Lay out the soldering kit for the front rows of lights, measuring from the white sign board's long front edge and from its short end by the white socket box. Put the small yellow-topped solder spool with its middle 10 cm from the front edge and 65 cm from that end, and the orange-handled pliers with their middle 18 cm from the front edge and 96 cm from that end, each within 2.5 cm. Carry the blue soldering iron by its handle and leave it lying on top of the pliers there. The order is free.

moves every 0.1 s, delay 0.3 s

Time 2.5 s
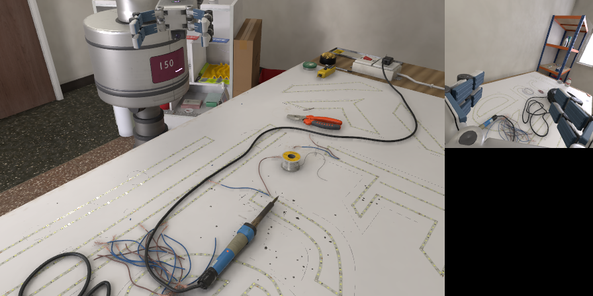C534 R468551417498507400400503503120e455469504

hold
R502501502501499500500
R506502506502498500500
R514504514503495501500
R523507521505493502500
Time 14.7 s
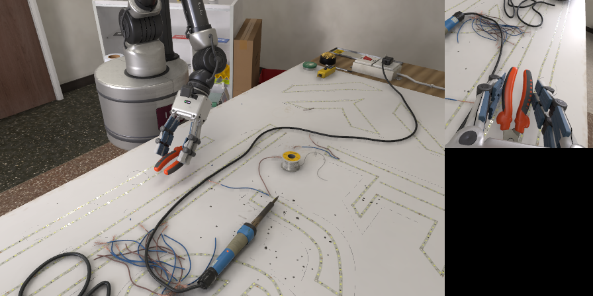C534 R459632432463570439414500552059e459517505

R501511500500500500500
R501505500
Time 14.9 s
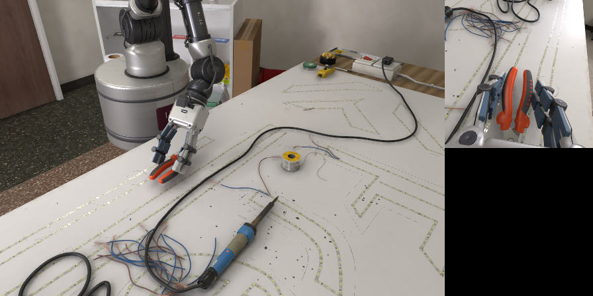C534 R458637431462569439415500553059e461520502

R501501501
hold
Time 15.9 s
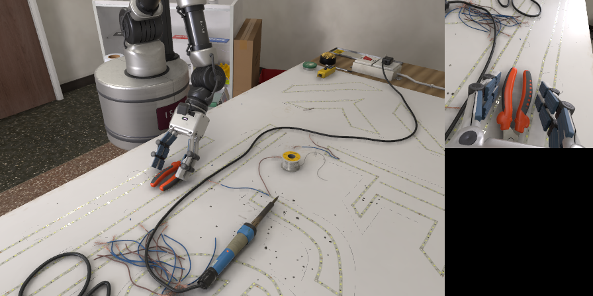C534 R458640431462569439415500553074e462522500

R502477497
R506470492499500500500
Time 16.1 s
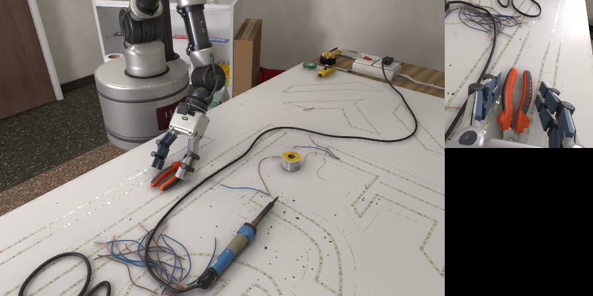C534 R458639431462569439415500553074e462522501

R516476478497499500500
R526488464496498499500
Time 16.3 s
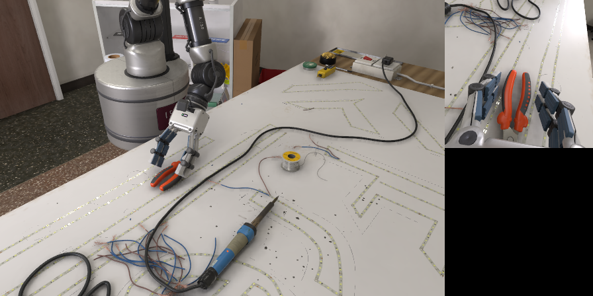C534 R459635431462569439415500553074e460519503

R532497456496498499500
R533499455495499499497
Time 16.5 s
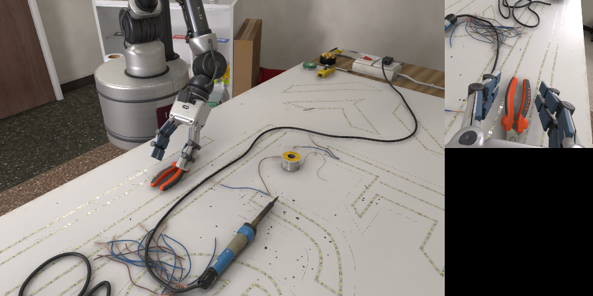C534 R462629427462568437415501553074e459517504

R533499455494498499497
R533499455494498498500
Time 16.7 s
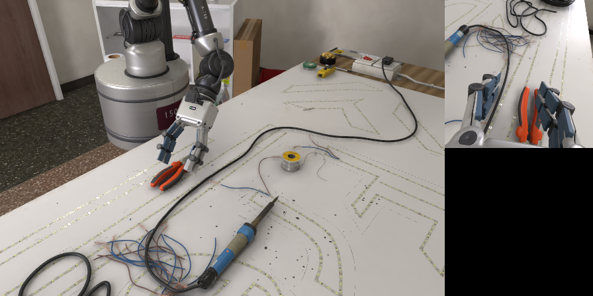C534 R469628417464567435414503551074e462521501

R532499455495498498500
R532499456495498499500
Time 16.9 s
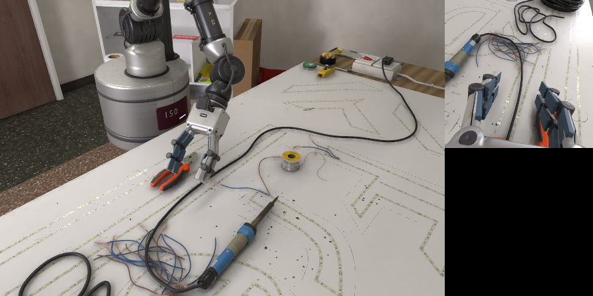C534 R476628408465564432414506551071e465527497

R531499457494498499500
R529500460494498498500
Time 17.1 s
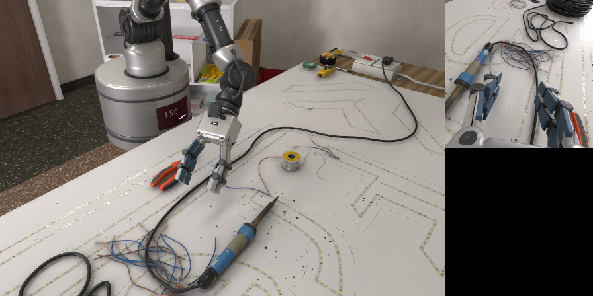C534 R483628398466563430414509550071e468534494

R524500466495498498500
R519500474
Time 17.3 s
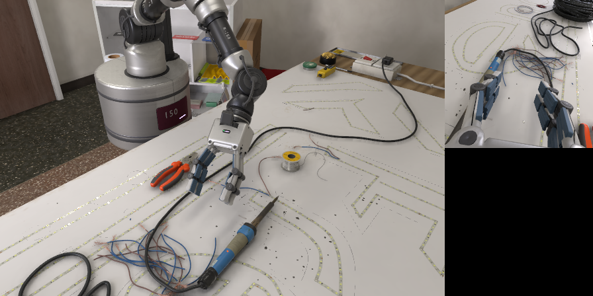C534 R490627389467560427413511548071e471542490

R513499483498499499500
R508500489498499499500
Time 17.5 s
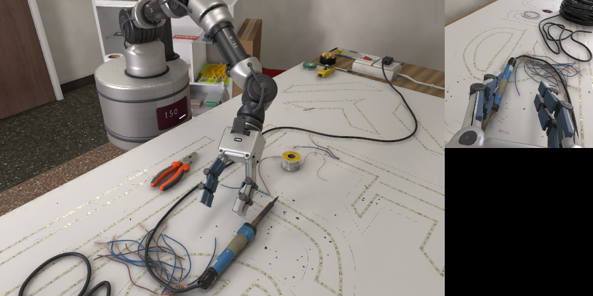C534 R495627381469558425413514547071e473550487

hold
hold
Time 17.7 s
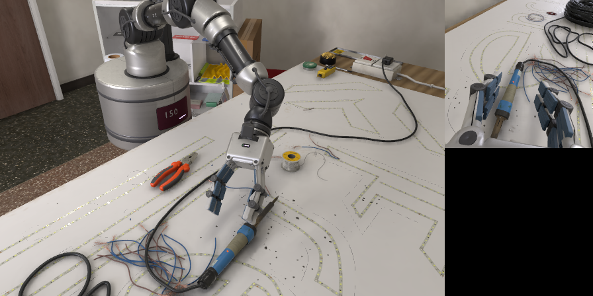C534 R498627377469558424413515547071e474555486

hold
R499503497499500500474
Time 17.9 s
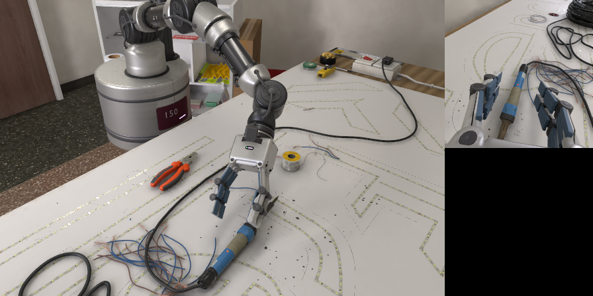C534 R499627376470557424413515546071e474557486

R499508495499501500500
R498516492
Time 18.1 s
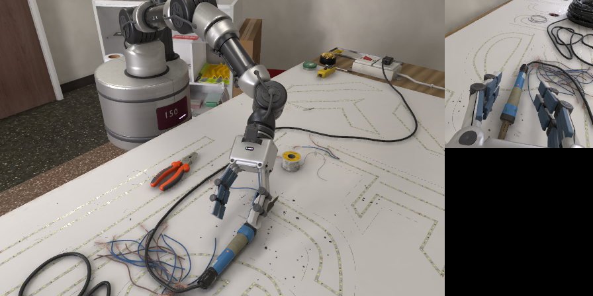C534 R499627376470557423413516546071e474556486

R498520491500501500500
R499521492500501501500
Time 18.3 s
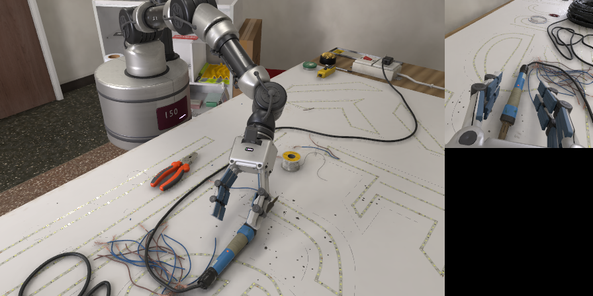C534 R499629375469556423413516546063e474559485

R501518494
R502513497
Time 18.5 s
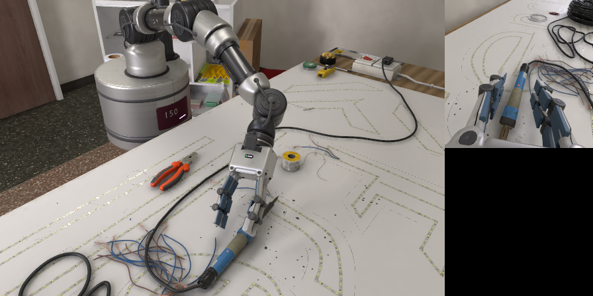C534 R498633373469557424413516547046e475564483

R501508498
R500504499
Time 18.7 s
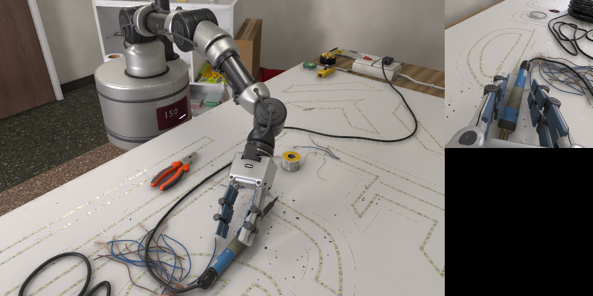C534 R498637372468556424413515548045e475570483

hold
hold
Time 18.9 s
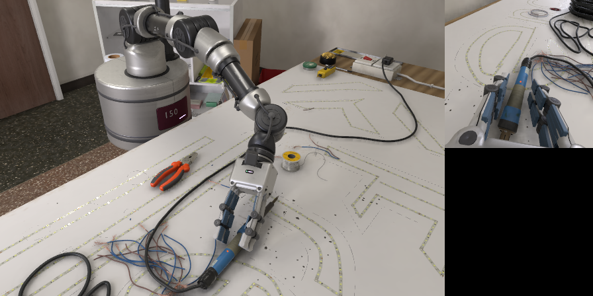C534 R499639371468556424413515548045e475572482

R500500500500500499469
hold
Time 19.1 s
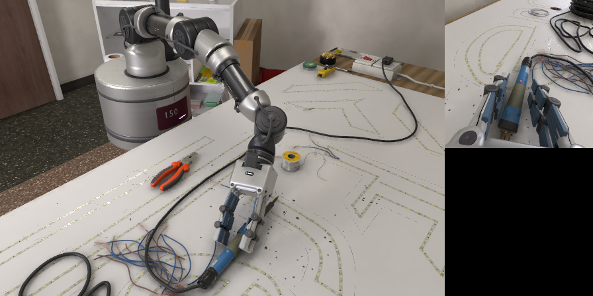C534 R499639371468556424413515548045e475572482

R500500500500500500500
hold
hold
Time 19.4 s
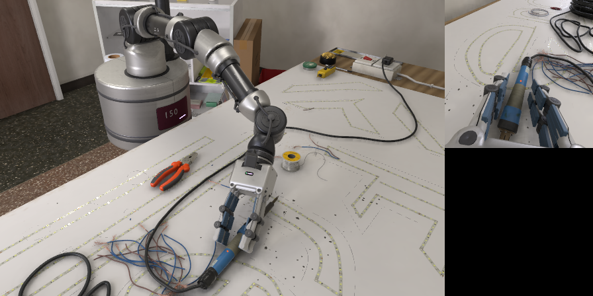C534 R499639371468556424413516548043e475572482

hold
hold
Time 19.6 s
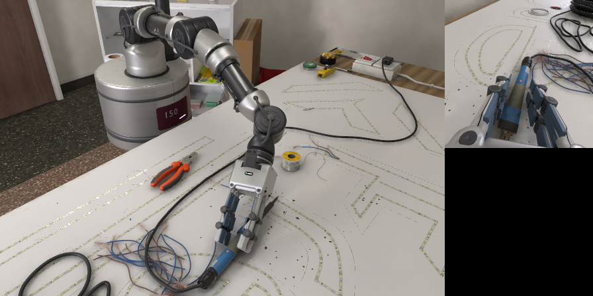C534 R499639371468556424413516548030e475572482

hold
R500500500
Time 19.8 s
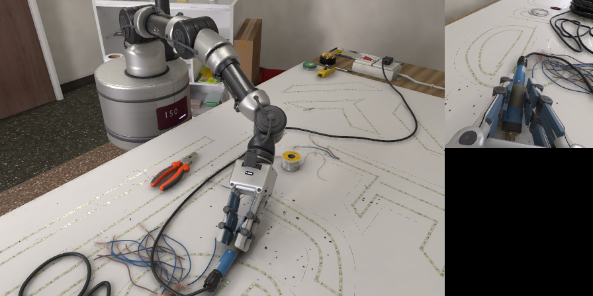C534 R499639371468556424413516548025e475572482

R500496500
R500489501
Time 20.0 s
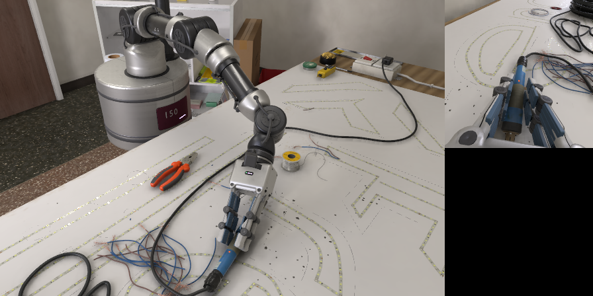C534 R499639371468556424413516548025e475572482

R499477502
R497468505
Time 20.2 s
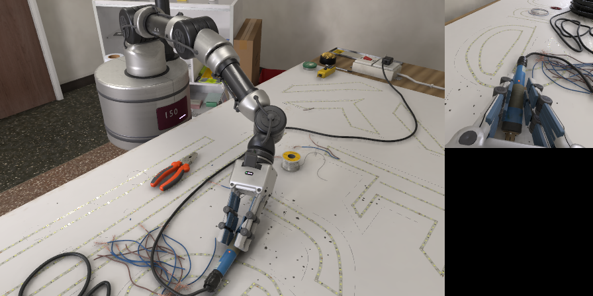C534 R499639371468556424413516548025e475571482

R493461508
R491460511
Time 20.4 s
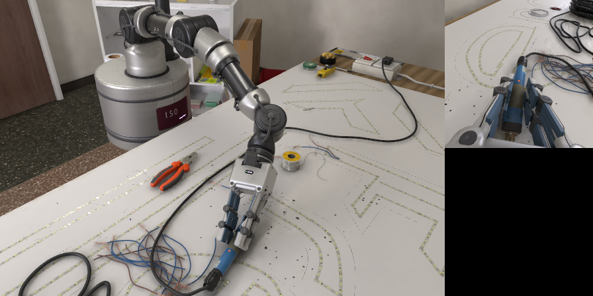C534 R499636372468556424413516547025e475567483

R492465511
R493472508
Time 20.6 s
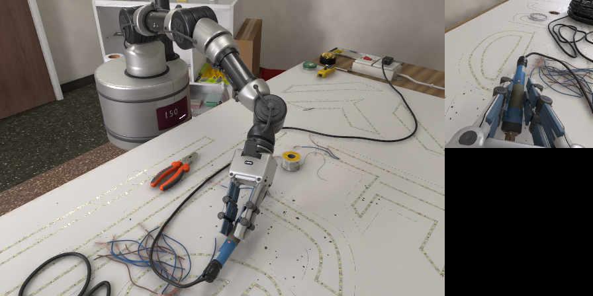C534 R498629373469556423413516547025e474558484

R496482505
R497489503
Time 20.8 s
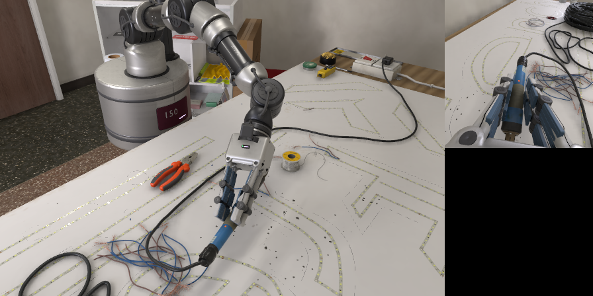C534 R496620375469556423413516547025e472550486

hold
hold
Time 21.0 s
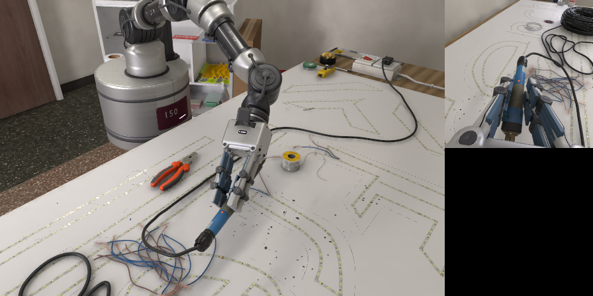C534 R494615377469556424413516547025e471546488

R500500500
hold
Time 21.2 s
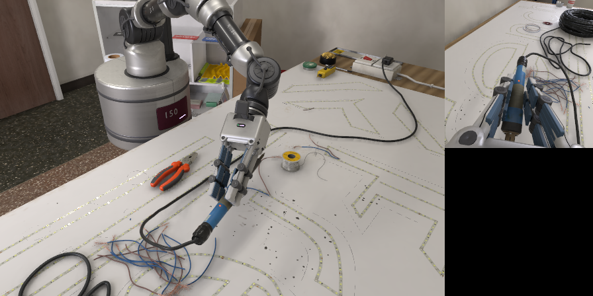C534 R494613377468556424413516547025e471545488

R500499501
R497499505
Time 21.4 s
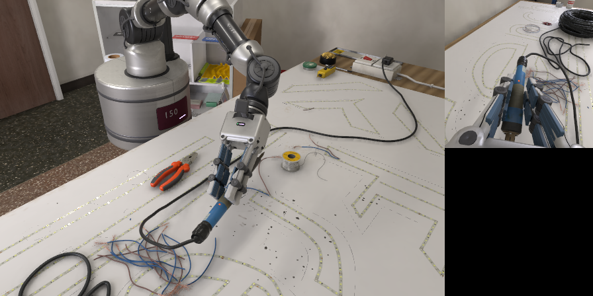C534 R494613377468556424413516548025e471545488

R494499512500500501500
R489499522501500502500
R484500532502501502500
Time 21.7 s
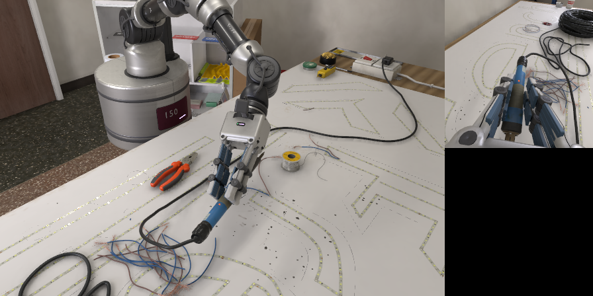C534 R494613378468556424413516548025e470544489

R479499541502501503500
R476499547502502503500
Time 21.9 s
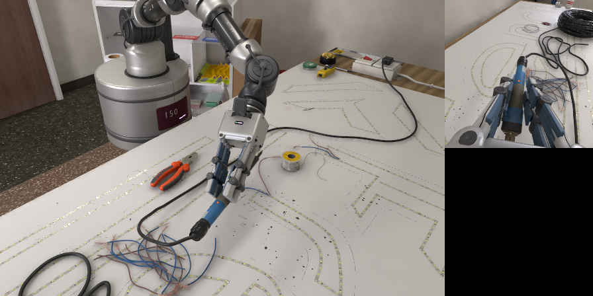C534 R492613381468556424413515547025e469539491

R475499550502502503500
R475499550503502503500
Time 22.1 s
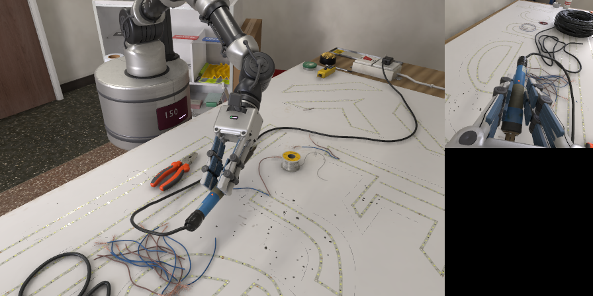C534 R488613388467556424413513548025e468532495

R475499550503502504500
R474499551503502504500
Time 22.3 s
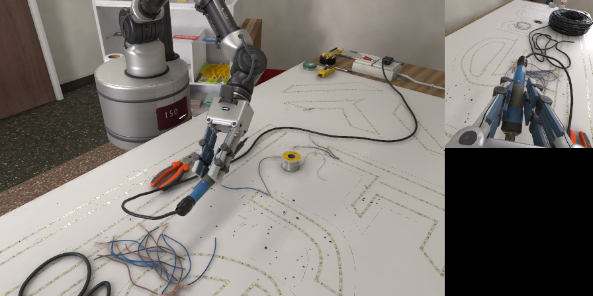C534 R483613399465556425413511548025e465525500

R474500550503502503500
R475502548503502503500
